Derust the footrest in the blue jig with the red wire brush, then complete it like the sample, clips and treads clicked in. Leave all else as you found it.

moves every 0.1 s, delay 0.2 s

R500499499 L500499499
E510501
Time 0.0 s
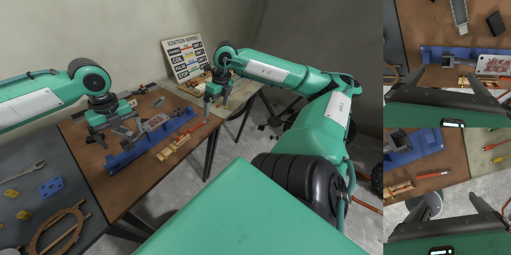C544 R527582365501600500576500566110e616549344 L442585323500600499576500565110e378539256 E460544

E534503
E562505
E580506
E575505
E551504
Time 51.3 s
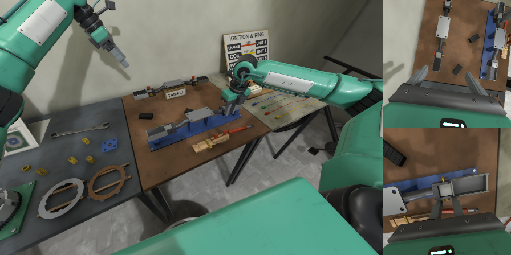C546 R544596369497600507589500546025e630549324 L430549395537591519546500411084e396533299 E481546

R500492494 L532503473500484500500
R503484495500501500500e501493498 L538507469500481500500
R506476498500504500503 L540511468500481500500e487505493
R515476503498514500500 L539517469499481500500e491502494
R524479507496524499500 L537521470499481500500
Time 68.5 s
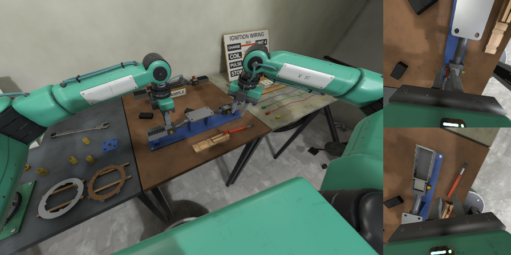C546 R549587357501600500583499444028e634545319 L476591347501600500545499411018e395549301 E481546

R484506479500518500500 L478478499500479500540
R491503490500509501500 L474483500501476500534e483488489
L478489499501479500500
R500499499 L488495499500488500500
hold
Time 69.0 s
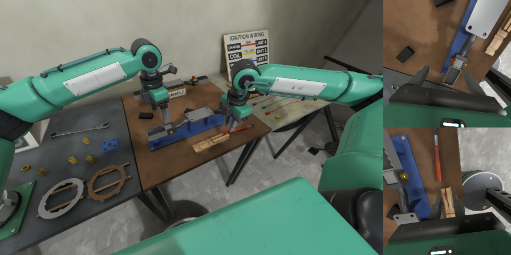C546 R538592341500600500546500411028e630544324 L469582347500600500565500424092e391543298 E481546

L499500499
hold
R499500499
R497506500
R495513501499499499500
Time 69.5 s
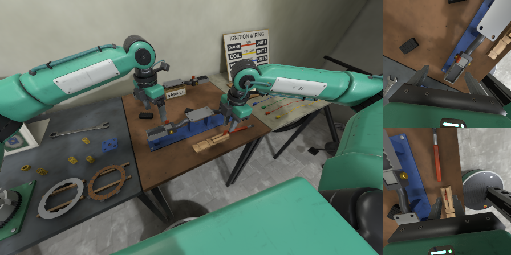C546 R538592341500600500546500411028e630544324 L466581347500600500573500431092e389542297 E481546

R495516501
R497515499e498502503
R499510498
hold
hold
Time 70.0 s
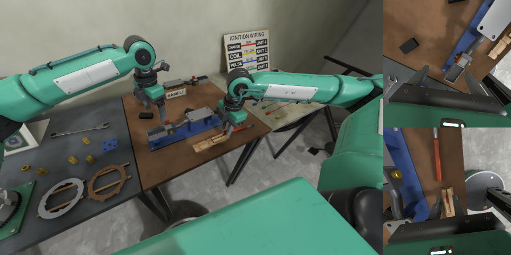C546 R536599342501600499546499411028e628546325 L466581347500600500573500431092e389542296 E481546

R499499499500500500472
hold
hold
hold
hold
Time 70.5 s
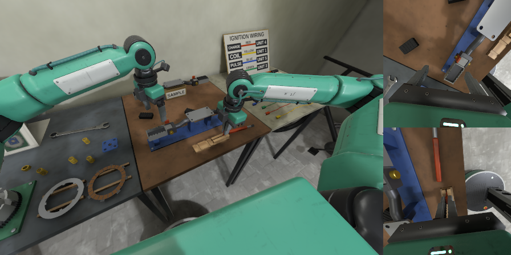C546 R536600342500600499546499411005e628546326 L466581347500600500573500431092e389542297 E481546

hold
R500492499
R500484501
R500477505
R500472512501500500500
R501465524
R502462534
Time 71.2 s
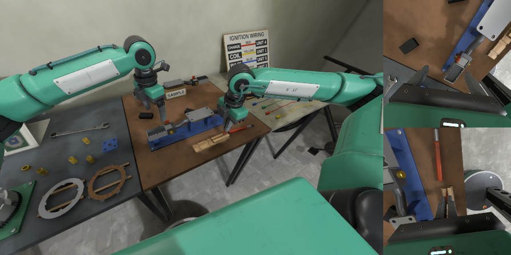C546 R536595343500600499546499411005e628544326 L466581347500600500573500431092e389542297 E481546

R502468545e488488509
R503479551e485490511
R503493553
R504504551
R503509539
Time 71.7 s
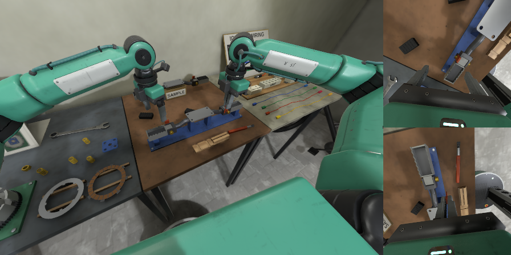C546 R537579362500600499546499411005e624539329 L466581347500600500573500431092e389542297 E481546

R502509525
R500506511
hold
hold
hold
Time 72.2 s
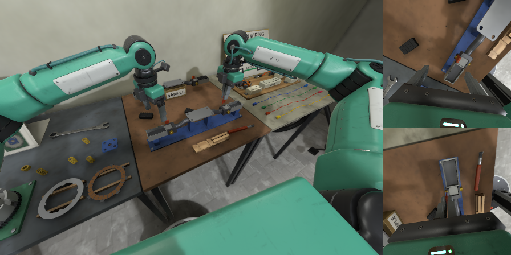C546 R538582379500600499546499411005e619540333 L466581346500600500573500431092e389542296 E481546

R500501499502500500500
R500504498503500501500
R501509496
R501512496
R500514497
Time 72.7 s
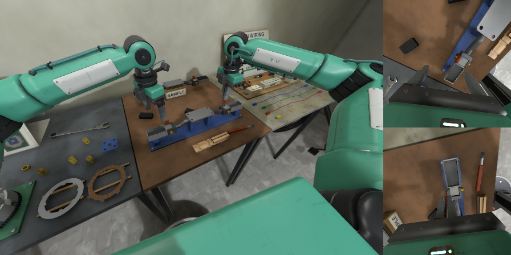C546 R538583380500600502546502411005e620541332 L466581346500600500573500431092e389542296 E481546

R500513498 L499499499
R499512499498500499500
R499512500497500498500
R499515500e495501504
R500521499499500499500
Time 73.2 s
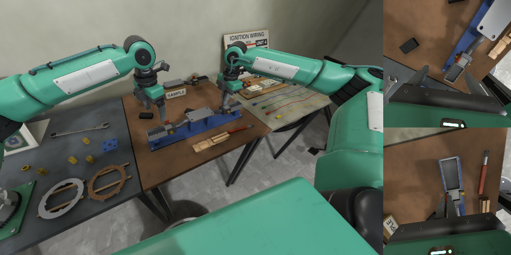C546 R539590379499600501546501411005e621544332 L466581347500600500573500431092e389542297 E481546

R500522499
hold
hold
R501522499
R501521499
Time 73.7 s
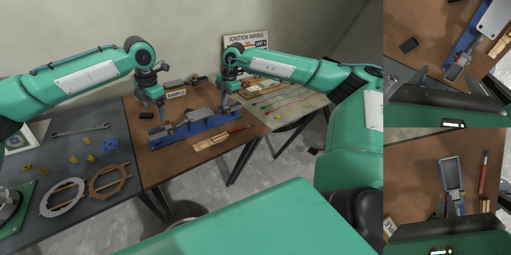C546 R538590381501600500546500411005e619543334 L466581347500600500573500431092e389542298 E481546

R500517499
R500511499
R500506499
R499501499
R499498499
R499497499
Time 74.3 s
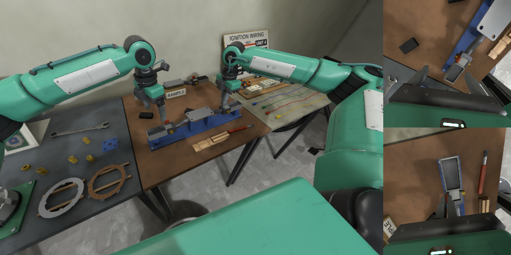C546 R538590380501600499546499411005e619543333 L466581347500600500573500431092e389542297 E481546

R499496499
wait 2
R499503499
R499509499
R499506499
R499501499
